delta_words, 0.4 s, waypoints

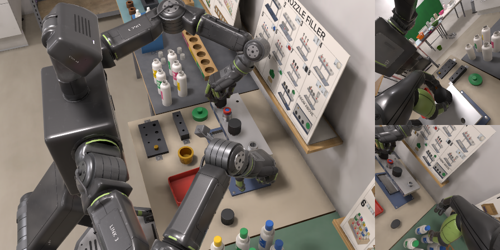R 116 835 568, -1 100 0, 81 1 59, 45, tips 15 17 124, 24 77 125, 7 77 125, -10 40 66, -21 39 60. L 62 935 972, 0 100 0, 100 0 7, 31, tips 23 -22 124, 24 -70 126, 5 -65 125, -10 -43 56, -22 -42 51. Base. Camera 1151, -4 74 67, 100 5 0

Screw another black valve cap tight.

R left 1 down 2 away 2 tipaway 0 open 3t500498500i500502500m500503500r500500500l500500500 L away 4 cw 2 close 15t491472491i499516496m501509496r500500500l501501501 B500500500
